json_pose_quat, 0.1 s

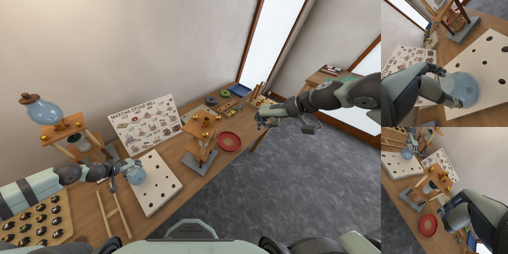R 444 -259 421, 0 0 -100, 62 79 0, 0, tips 17 37 68, 15 39 104, 5 36 63, -9 34 55. L 387 290 144, 0 0 -100, -82 57 0, 72, tips 12 3 105, 20 -82 106, 5 -82 105, -8 -34 55. Base. Head 0 49. Camera 131 0 780, 66 0 -75, 0 -100 0
{"right": {"position": [0.444, -0.259, 0.421], "rotation": [0.002, 0.327, 0.945, -0.001], "gripper": 0.000, "thumb": [0.017, 0.037, 0.068], "index": [0.015, 0.039, 0.104], "middle": [0.005, 0.036, 0.063], "ring": [-0.009, 0.034, 0.055]}, "left": {"position": [0.387, 0.290, 0.144], "rotation": [0.000, -0.463, 0.887, 0.003], "gripper": 0.072, "thumb": [0.012, 0.003, 0.105], "index": [0.020, -0.082, 0.106], "middle": [0.005, -0.082, 0.105], "ring": [-0.008, -0.034, 0.055]}, "base": [0.000, 0.000, 0.000], "head": [-0.001, 0.849]}

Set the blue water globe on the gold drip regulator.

{"right": {"index": [0.015, 0.040, 0.105], "ring": [-0.009, 0.033, 0.056]}, "left": {"gripper": 0.065, "thumb": [0.012, 0.000, 0.105], "index": [0.020, -0.078, 0.106], "middle": [0.005, -0.077, 0.105]}}
